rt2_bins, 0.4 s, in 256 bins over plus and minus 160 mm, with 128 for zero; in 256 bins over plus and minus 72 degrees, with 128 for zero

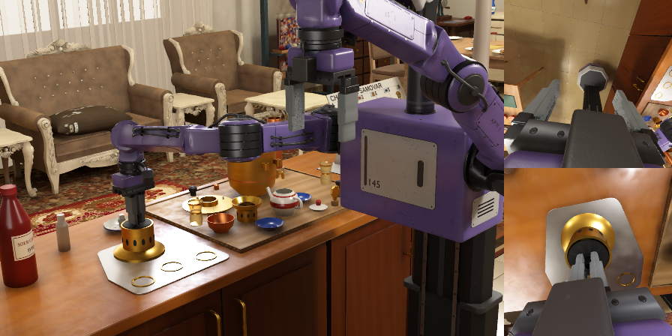R 434 -576 1030, 0 0 -100, -100 -3 0, 12. L 561 170 1409, 0 0 -100, 0 -100 0, 94. Base. Camera 1373 908 1684, -64 -71 -29, -73 68 -3

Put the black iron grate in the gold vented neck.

0 128 128 120 128 128 128 255 128 128 128 128 128 128 0 128 128 128
